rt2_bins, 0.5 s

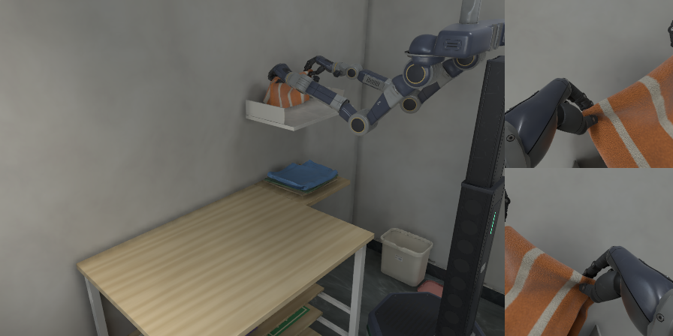R 786 -56 1342, 83 19 -53, 51 13 85, 5, tips 17 34 125, 21 53 126, 9 54 127, -12 47 122, -28 87 110. L 792 165 1340, 82 -22 -53, -52 14 -85, 3, tips 15 -34 125, 21 -53 126, 6 -52 127, -13 -47 122, -28 -49 109. Base. Camera -536 1632 1735, 66 -64 -39, -71 -71 -3

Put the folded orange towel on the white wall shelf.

0 97 129 115 125 141 128 255 128 128 128 128 128 128 128 128 128 128 128 128 128 128 128 97 129 115 132 141 129 255 128 128 128 128 128 128 128 128 128 128 128 128 128 128 128 128 128 128
